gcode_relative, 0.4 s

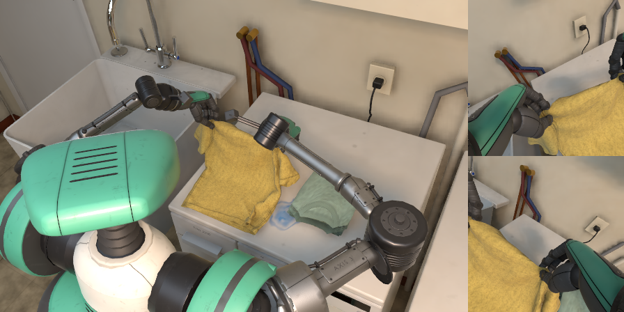R 553 -12 985, 8 21 -97, 99 7 9, 0, tips 16 46 122, 22 58 127, 5 55 126, -13 49 122, -28 51 109. L 556 175 990, 7 -31 -95, -99 9 -10, 0, tips 16 -44 122, 22 -57 125, 4 -54 124, -12 -51 122, -28 -54 109. Base. Camera -197 -417 1831, 57 40 -71, 50 -86 -9

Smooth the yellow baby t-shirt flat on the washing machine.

T1 G91 G1 X7.4 Y0.1 Z-5.2 A-0.2 B0.2 C-0.3 S0.0
T2 G91 G1 X7.8 Y-0.1 Z-6.3 A0.0 B0.3 C0.3 S0.0
